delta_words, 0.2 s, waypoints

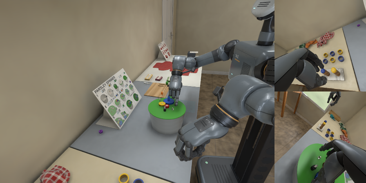R 203 476 775, 1 100 1, -43 1 -90, 71, tips 17 -13 122, 29 105 124, 6 44 75, -13 40 66. L 130 373 301, 1 100 1, 99 -1 12, 23, tips 16 -27 124, 25 -67 125, 6 -67 125, -13 -40 66. Base. Camera 662, -4 47 88, 100 7 0

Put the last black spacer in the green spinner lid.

R right 1 up 17 away 10 ccw 1 close 17t500515502i499492501m500500500r500500499 Lt500500500i500500500m500500500r500500499 B500500500
